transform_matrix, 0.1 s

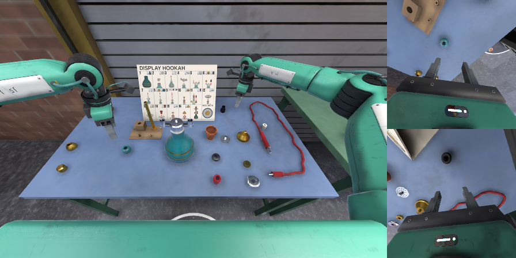R 736 -255 100, -1 1 -100, 88 -48 -1, 55. L 446 295 190, -6 12 -99, -89 -45 0, 55. Base. Head 0 48. Camera 134 0 544, 67 0 -75, 0 -100 0
right matrix: 0.478 0.878 -0.007 0.736 0.878 -0.478 0.011 -0.255 0.006 -0.012 -1.000 0.100; gripper: 0.055
left matrix: 0.446 -0.893 -0.060 0.446 -0.885 -0.451 0.116 0.295 -0.131 0.002 -0.991 0.190; gripper: 0.055
base: 0.000 0.000 0.000
head: 0.000 0.838

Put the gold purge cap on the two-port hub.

right matrix: 0.493 0.870 0.001 0.758 0.870 -0.493 0.010 -0.210 0.010 -0.004 -1.000 0.081
left matrix: 0.672 -0.736 -0.073 0.435 -0.732 -0.676 0.083 0.342 -0.111 -0.002 -0.994 0.167
base: 0.000 0.000 -0.001
